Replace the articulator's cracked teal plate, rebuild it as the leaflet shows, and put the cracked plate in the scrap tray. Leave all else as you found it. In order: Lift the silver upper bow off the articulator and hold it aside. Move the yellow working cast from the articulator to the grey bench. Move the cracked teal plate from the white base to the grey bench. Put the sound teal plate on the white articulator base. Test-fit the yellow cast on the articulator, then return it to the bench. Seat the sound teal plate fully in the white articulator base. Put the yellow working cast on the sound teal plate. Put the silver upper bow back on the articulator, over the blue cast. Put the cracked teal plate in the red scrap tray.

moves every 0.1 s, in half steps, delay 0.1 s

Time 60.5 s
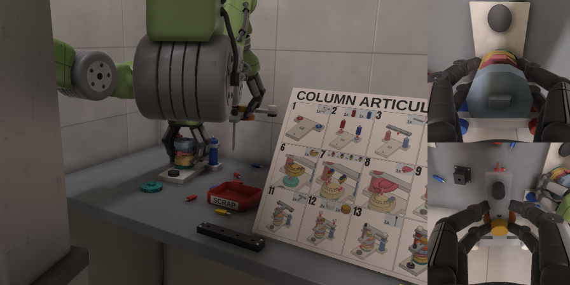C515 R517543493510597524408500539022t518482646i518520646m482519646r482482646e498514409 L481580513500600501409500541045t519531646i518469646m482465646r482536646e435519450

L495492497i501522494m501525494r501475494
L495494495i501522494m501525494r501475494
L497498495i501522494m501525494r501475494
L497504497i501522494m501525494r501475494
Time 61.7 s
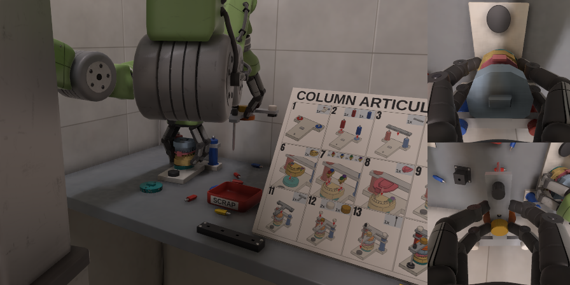C515 R517543493510597524408500539022t518482646i518520646m482519646r482482646e498514409 L481580513500600501409500541045t519531646i518469646m482464646r482536646e435519450

L497494495i502522494m502525494r502475494
L499492496i502522494m502525494r502475494
L501492498i502522494m502525494r502475494
L501496498i502522494m502525494r502475494
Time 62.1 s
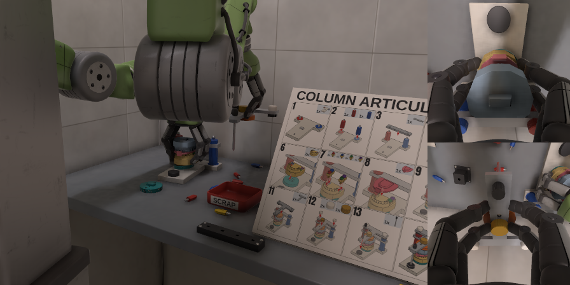C515 R517543493510597524408500539022t518482646i518520646m482519646r482482646e498514409 L481579513500600500409500541045t519531646i518469646m482464646r482536646e435519450

L501500498i502522494m502525494r502475494
L500506498i502522494m502525494r502475494
L498508499i502522494m502525494r502475494
L497510497i502522494m502525494r502475494
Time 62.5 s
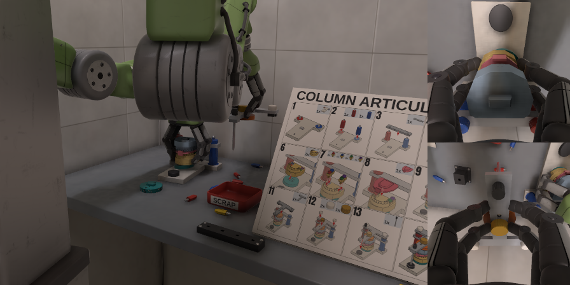C515 R517543493510597524408500539022t518482646i518520646m482519646r482482646e498514409 L482579513500600501409500541045t519531646i518469646m482464646r482536646e435519450

Li502522494m502525494r502475494
Li502522494m502525494r502475494
Li502522494m502525494r502475494
Li502522494m502525494r502475494
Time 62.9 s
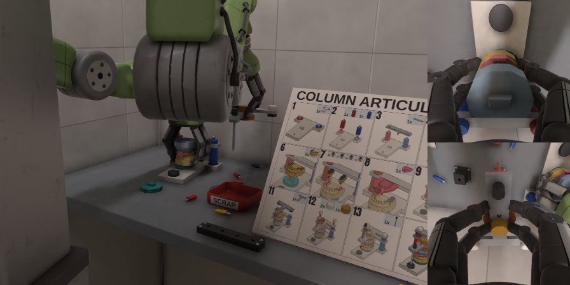C515 R517543493510597524408500539022t518482646i518520646m482519646r482482646e498514409 L482580513500600501409500541045t519531646i518469646m482464646r482536646e435519450

Li502522494m502525494r502475494
Li502522494m502525494r502475494
Li502522494m502525494r502475494
L497502497i502522494m502525494r502475494
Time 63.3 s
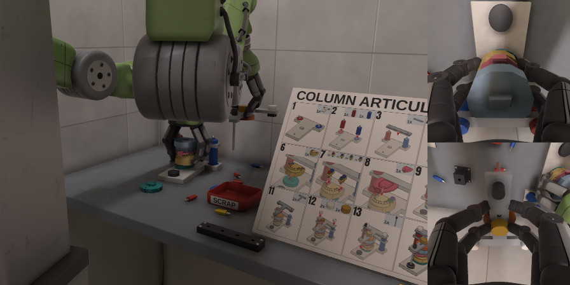C515 R517543493510597524408500539022t518482646i518520646m482519646r482482646e498514409 L481580513500600501409500541045t519531646i518469646m482464646r482536646e435519450

L497494497i502522494m502525494r502475494
L495492497i502522494m502525494r502475494
L493492496i502522494m502525494r502475494
L492498494i502522494m502525494r502475494
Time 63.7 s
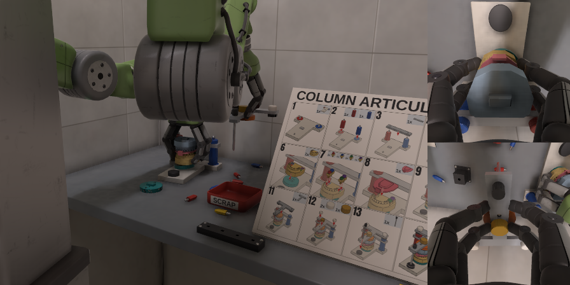C515 R517543493510597524408500539022t518482646i518520646m482519646r482482646e498514409 L481579513500600500409500541045t519531646i518469646m482464646r482536646e435519450

L497502495i502522494m502525494r502475494
L497506497i502522494m502525494r502475494
L497510497i502522494m502525494r502475494
L497510495i502522494m502525494r502475494
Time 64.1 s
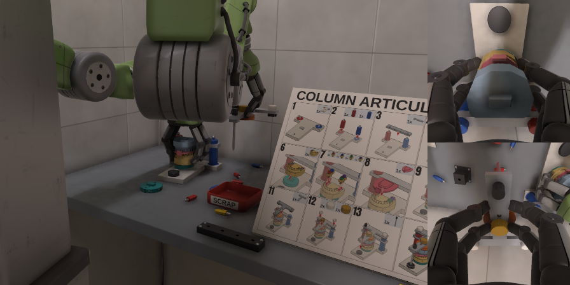C515 R517543493510597524408500539022t518482646i518520646m482519646r482482646e498514409 L481579513500600501409500541045t519531646i518469646m482464646r482536646e435519450

Li502522494m502524494r502475494
Li502522494m502525494r502475494
Li502521494m502525494r502475494
Li502521495m502524495r502475494
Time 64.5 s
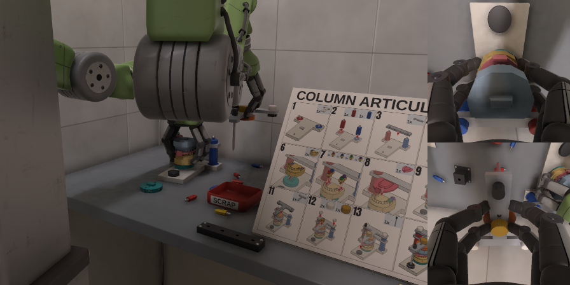C515 R517543493510597524408500539022t518482646i518520646m482519646r482482646e498514409 L481579513500600501409500541045t519531646i518469646m482464646r482536646e435519450

Li502521495m502524495r502475494
Li502521495m502525495r502475494
Li502521495m502524495r502475494
L497498495i502522494m502525494r502475494
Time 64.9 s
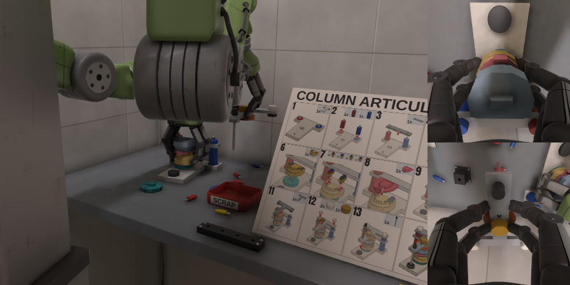C515 R517543493510597524408500539022t518482646i518520646m482519646r482482646e498514409 L481579513500600501409500541045t519530646i518469646m482464646r482536646e435519450

Ri499468485m499468484r499531484 L497488495i502522494m502525494r502475494
L497486495i502522494m502525494r502475494
Li502522494m502525494r502475494
Li502522494m502525494r502475494
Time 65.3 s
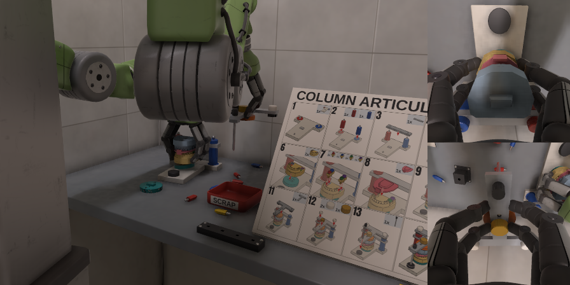C515 R517543493510597524408500539022t518482646i518520646m482519646r482482646e498514409 L481578512500600500409500541045t519531646i518469646m482464646r482536646e435519449

Li502522494m502525494r502475494
Li502522494m502525494r502475494
Li502522494m502525494r502475494
Li502522494m502525494r502475494
L498494499i502522494m502525494r502475493
L498484499i502522494m502525494r502475493
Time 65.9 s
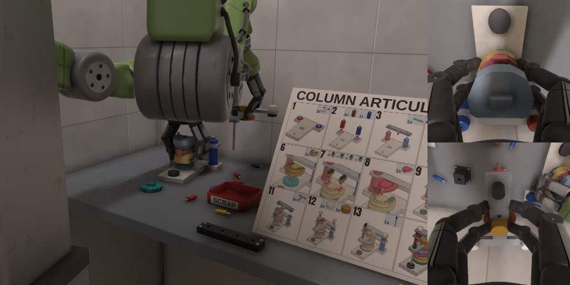C515 R517543493510597524408500539022t518482646i518520646m482519646r482482646e498514409 L481578512500600500409500541045t519531646i518469646m482464646r482536646e435519449

L494478499i502522494m502525494r502475494
L479480505i502522494m502525494r502475494
L460488511498498500500i502522494m502525494r502475494
L437494521i502522494m502525494r502475494
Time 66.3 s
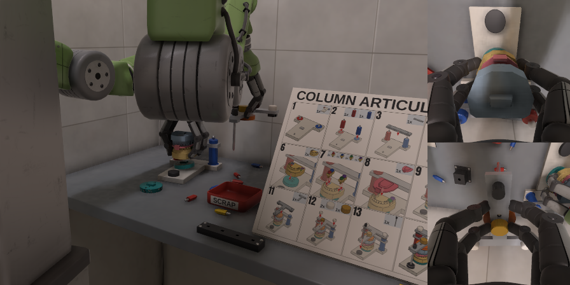C515 R517543493510597524408500539022t518482646i518520646m482519646r482482646e498514409 L478575513500600500409500541045t519530646i518469646m482464646r482536646e434519450

L422500526500498500500i502522494m502525494r502475494
L412506529500498500500i502522494m502525494r502475494
L416510528500498500500i502522494m502525494r502475494
L429528523500498500500i502522494m502525494r502475494
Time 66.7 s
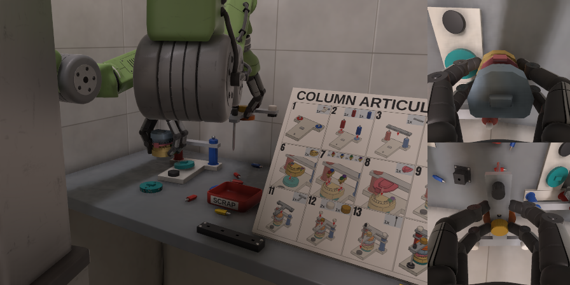C515 R517543493510597524408500539022t518482646i518520646m482519646r482482646e498514409 L463576519500600500408500539045t519531646i518469646m482464646r482536646e427521451

L446542517i502522494m502525494r502475494
L469544509i502522494m502525494r502475494
L486536503i502522494m502525494r502475494
L497524497i502522494m502525494r502475494
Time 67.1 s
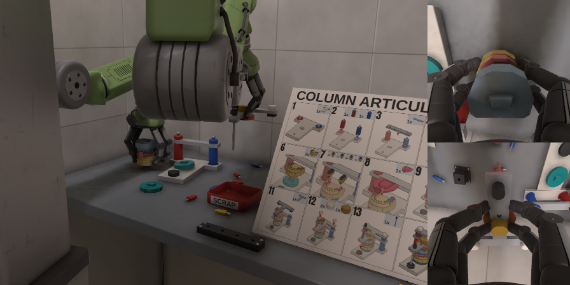C515 R516543493510597524408500539022t518482646i518520646m482519646r482482646e498514409 L454583522500600499408501538045t519531646i518469646m482464646r482536646e421524452

L499514496i502522494m502525494r502475494
L499504496i502522494m502525494r502475494
Li502522494m502525494r502475494
Li502522494m502525494r502475494
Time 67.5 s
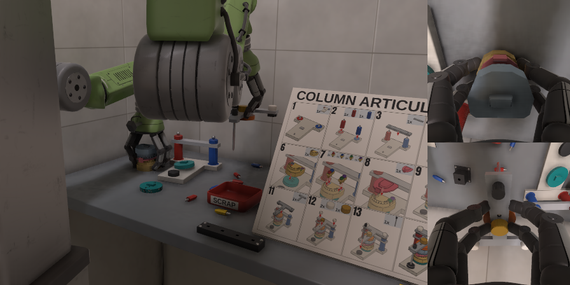C515 R517543493510597524408500539022t518482646i518520646m482519646r482482646e498514409 L453587523500600500408500538045t519530646i518469646m482464646r482536646e421525452

Li502522494m502525494r502475494
Li502522494m502525494r502475494
Li502521494m502524494r502476494
Lt500493498i501510498m501512498r501488498
Lt500501500i500500501m500500501r500500501
Li500499500m500499500r500501500
L500500498t500501500i500499500m500499500r500501500
Lt500502500i500498500m500498500r500502500
Lt500503500i500497500m500497500r500503500
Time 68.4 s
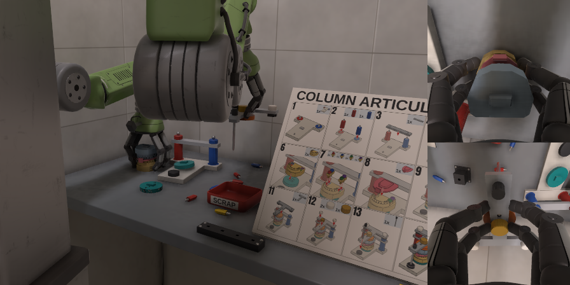C515 R517543493510597524408500539022t518482646i518520646m482519646r482482646e498514409 L453587522500600500408500538050t519533646i518467647m482462647r482538646e421525452

Lt500511500i500489500m500491500r500509500
Lt500511500i500486500m500487500r500513500
Li500486499m500488499r500513500
Li500490499m500491499r500510500
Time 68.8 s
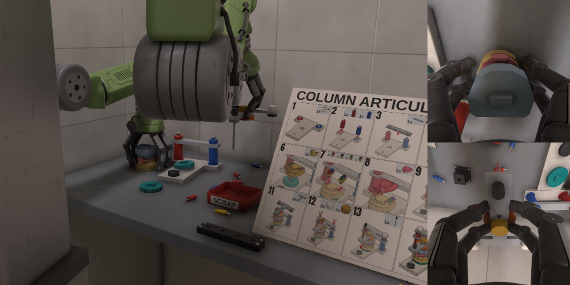C515 R517543493510597524408500539022t518482646i518520646m482519646r482482646e498514409 L454587523500600500408500538071t519543647i518456647m482452647r482547647e421525452

Li500498500m500500499
Li500503500m500505500
Lm500507501r500501500
Li500503500r500499500
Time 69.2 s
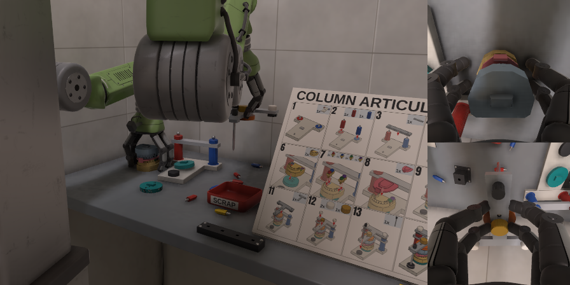C515 R517543493510597524408500539022t518482646i518520646m482519646r482482646e498514409 L454587522500600500408500538077t519545647i518452646m482450646r482553647e421525452

hold
L497498497500498500500r500497500
Lm500503500r500496500
Lr500496500
Lm500503500r500496500
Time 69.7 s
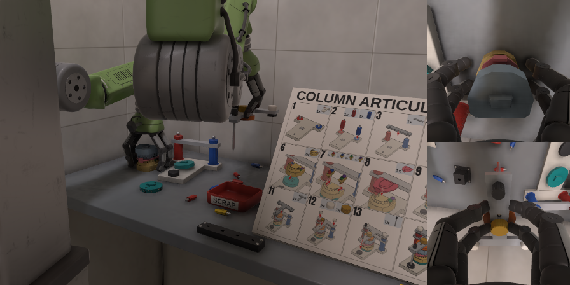C515 R517543493510597524408500539022t518482646i518520646m482519646r482482646e498514409 L453587522500600500407500538075t519545647i518454646m482454647r482550646e421525452

Lr500496500
hold
L500496498
L500484498
L500468498r500499500
L500444498m500499500
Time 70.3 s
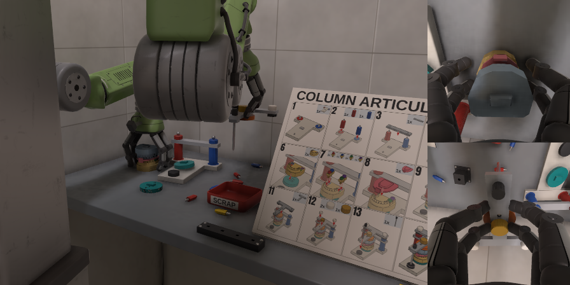C515 R517543493510597524408500539022t518482646i518520646m482519646r482482646e498514409 L453586522500600500407500538075t519545647i518454646m482456647r482546646e421525452

L501420498
L522414499
L552428496500502500500
L579454488
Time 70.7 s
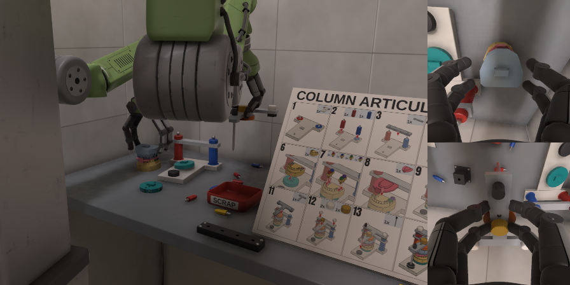C515 R517543493510597524408500539022t518482646i518520646m482519646r482482646e498514409 L454575522500600500407500538075t519545647i518454646m482456647r482546646e422521452

L596478472
L592498456500502500500
L576510445500502500500
L549522454
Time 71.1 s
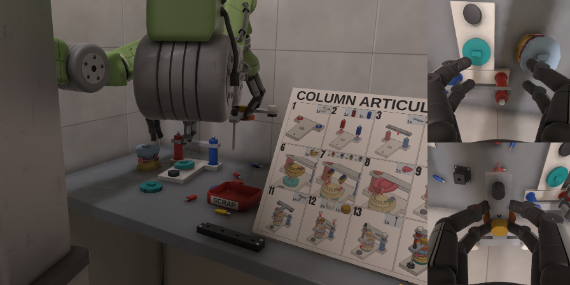C515 R517543493510597524408500539022t518482646i518520646m482519646r482482646e498514409 L473567518500600500408500539075t519545647i518454646m482455647r482546646e432515453

L521530475
L502526491
hold
hold
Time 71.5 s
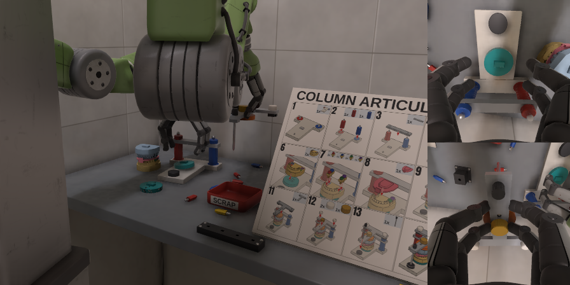C515 R517543493510597524408500539022t518482646i518520646m482519646r482482646e498514409 L480573512500600500408500539075t519545647i518454646m482455647r482546646e435518450

hold
hold
L497506497496506493500t500497500i500503500m500503500r500497500
L498514499492510485500t500495500i500506500m500505500r500495500
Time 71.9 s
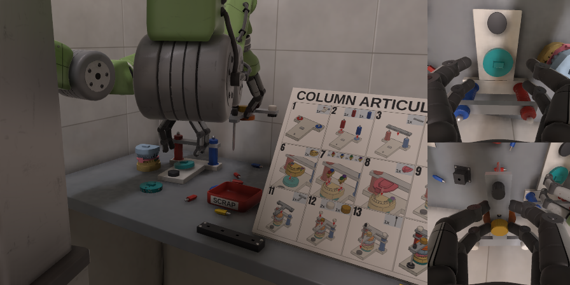C515 R517543493510597524408500539022t518482646i518520646m482519646r482482646e498514409 L480573512500600500408500539075t519545647i518454646m482455647r482546646e434519449

L494526499492510483500t500495500r500495500
L496530499495510487500t500495500i500505500m500505500r500495500
L496530499t500495500i500505500m500505500r500495500
L500524498i500505500r500495500
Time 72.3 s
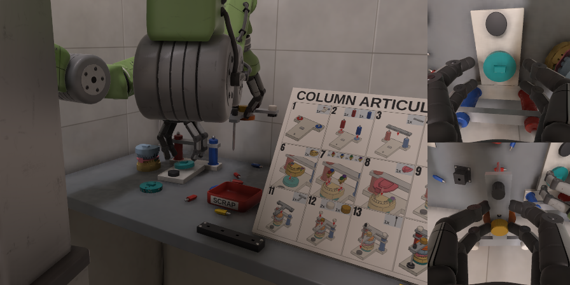C515 R517543493510597524408500539022t518482646i518520646m482519646r482482646e498514409 L480577512508600495411510545065t519540647i518459646m482460647r482541646e431521450

L499516496t500496499i500507499m500507499r500493499
L499512496t500499500i500502500m500502500r500498500
hold
hold
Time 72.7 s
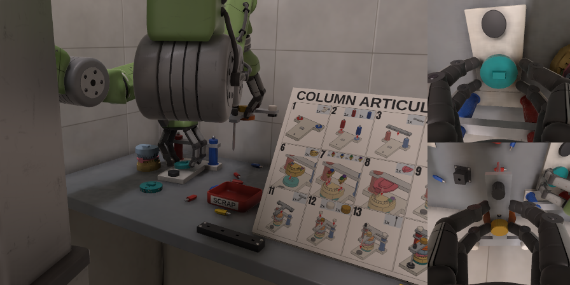C515 R517543493510597524408500539022t518482646i518520646m482519646r482482646e498514409 L480582512510599495412511546053t519535646i518466646m482466646r482534646e431522450

Lm500499500
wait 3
Lt500499500i500501500m500501500r500500501
Lt500493500i500506500m500507500r500494500
Lt500488500i500512500m500512500r500488500
L497500497t500488500i500512500m500512500r500488500
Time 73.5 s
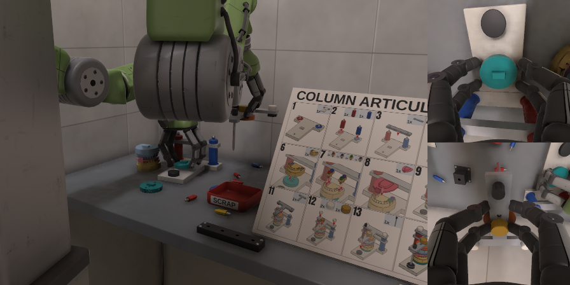C515 R517543493510597524408500539022t518482646i518520646m482519646r482482646e498514409 L480582512510599495412511546047t519532647i518468646m482468647r482532647e431522450

Lt500499500i500502500m500502500r500498500
Lt500497498i500507498m500507498r500495498
Lt500493497i500512496m500513496r500489496
Li500511497m500511497r500490497
Li500511497m500511497r500489497
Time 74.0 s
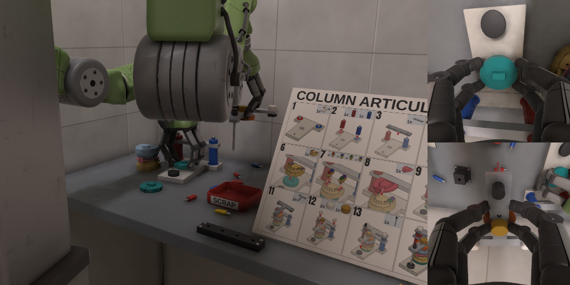C515 R517543493510597524408500539022t518482646i518520646m482519646r482482646e498514409 L480583512510599495412511546040t519528646i518472646m482472646r482528646e431522450

L500494498500498502500t499492498m500511497
L501488496503494505500
L503484495507492511500
L505488495508490517500
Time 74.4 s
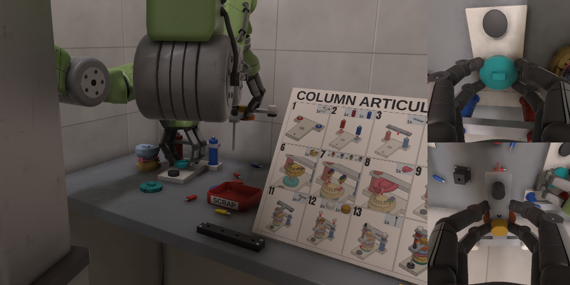C515 R517543493510597524408500539022t518482646i518520646m482519646r482482646e498514409 L480581512507600496410508544040t519528646i518472646m482472646r482528646e432522450

L505492497507490513500
hold
hold
hold
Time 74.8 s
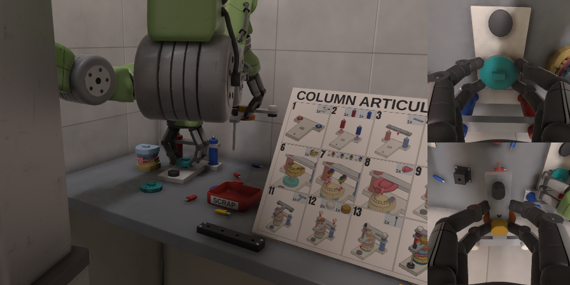C515 R517543493510597524408500539022t518482646i518520646m482519646r482482646e498514409 L481581512500600500408500539040t519528646i518472646m482472646r482528646e434521449

L498502499500500500500
L497506497
Rt500520492i499468485m499468484r499531483 L497508497500498500500
L497506497
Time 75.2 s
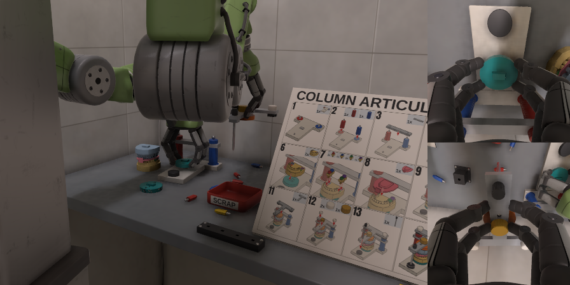C515 R517543493510597524408500539022t518482646i518520646m482519646r482482646e498514409 L480581512500600500408500539040t519528646i518472646m482472646r482528646e434521449

L498506499
L500506498
hold
hold
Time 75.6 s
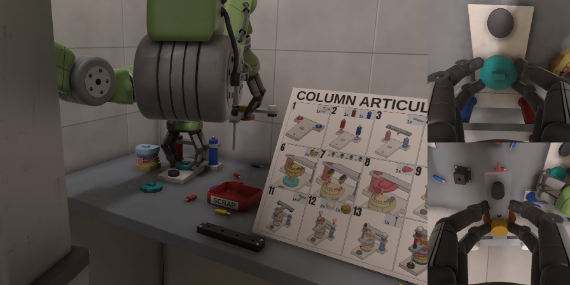C515 R517543493510597524408500539022t518482647i518520646m482519646r482482646e498514409 L480583512500600500408500539040t519528646i518472646m482472646r482528646e434521449

hold
Lt500496499i500506499m500506499r500494499
Lt500501500i500501500m500501500r500499500
Li500499500m500499500r500501500
Lt500501500i500498500m500498500r500501500
Lt500502500i500498500m500498500r500502500
Rt501521491i499469485m499468484r499531483 Lt500503500i500497500m500497500r500503500
Lt500509500i500492500m500490500r500509500
Lt500513500i500487500m500485500r500514500
